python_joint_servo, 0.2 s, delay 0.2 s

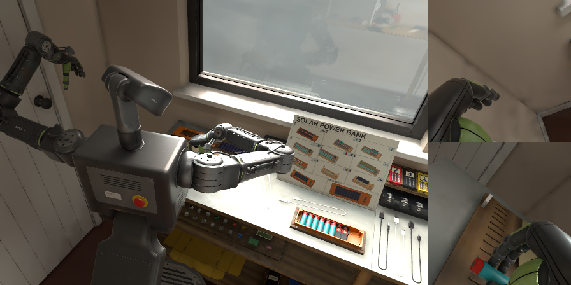R joints 69 44 -87 102 91 -40 -26, 451 -56 57, 3 13 -99, 25 96 14, 13, tips 15 32 124, 24 60 125, 7 60 126, -10 41 57, -21 40 52. L joints 110 83 -67 102 89 -97 18, 403 447 394, 0 0 -100, -100 0 0, 96, tips 15 12 123, 21 -106 124, 4 -106 125, -13 -107 122, -28 -104 102. Torso joints 389. Base. Camera -603 -381 1006, 77 17 -62, 24 -97 3
right.servo_j([1.204, 0.767, -1.510, 1.784, 1.591, -0.701, -0.456])
right.gripper.move(0.013)
right.move_thumb(0.015, 0.032, 0.124)
right.move_index(0.024, 0.060, 0.125)
right.move_middle(0.007, 0.060, 0.126)
right.move_ring(-0.010, 0.041, 0.057)
right.move_little(-0.021, 0.040, 0.052)
left.servo_j([1.923, 1.451, -1.170, 1.776, 1.559, -1.686, 0.318])
left.gripper.move(0.096)
left.move_thumb(0.015, 0.012, 0.123)
left.move_index(0.021, -0.106, 0.124)
left.move_middle(0.004, -0.106, 0.125)
left.move_ring(-0.013, -0.107, 0.122)
left.move_little(-0.028, -0.104, 0.102)
torso.move(0.389)
base.move(0.000, 0.000, 0.000)

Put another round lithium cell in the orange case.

right.servo_j([1.197, 1.093, -1.504, 2.117, 1.164, -0.710, 0.217])
right.gripper.move(0.000)
right.move_thumb(0.016, 0.047, 0.120)
right.move_index(0.023, 0.053, 0.123)
right.move_middle(0.006, 0.053, 0.122)
right.move_ring(-0.010, 0.043, 0.056)
right.move_little(-0.022, 0.042, 0.051)
